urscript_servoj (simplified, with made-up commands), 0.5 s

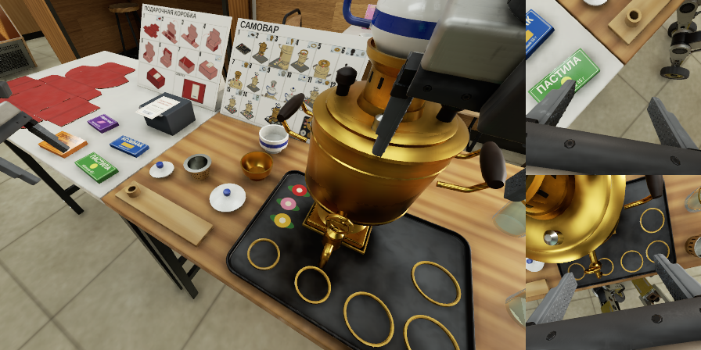R joints 146 46 -100 134 -55 94 114, 272 -165 300, 22 -13 -97, -52 -85 0, 98. L joints 84 59 -88 43 -62 95 -106, 488 469 101, 0 -49 -87, -100 -1 1, 92. Torso joints 346. Base. Head 0 46. Camera 121 0 440, 69 0 -72, 0 -100 0
right: servoj([2.5396, 0.8010, -1.7445, 2.3307, -0.9572, 1.6326, 1.9944])
right: rq_move(27)
left: servoj([1.4696, 1.0347, -1.5287, 0.7433, -1.0864, 1.6525, -1.8527])
left: rq_move(42)
set_torso([0.346])
set_base([0.000, 0.000, 0.0000])
set_head([-0.0012, 0.8036])

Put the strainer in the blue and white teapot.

right: servoj([2.5412, 0.8039, -1.7436, 2.3331, -0.9557, 1.6332, 1.9952])
left: servoj([1.4716, 1.0333, -1.5282, 0.7478, -1.0873, 1.6511, -1.8467])
set_base([-0.028, 0.002, -0.1393])
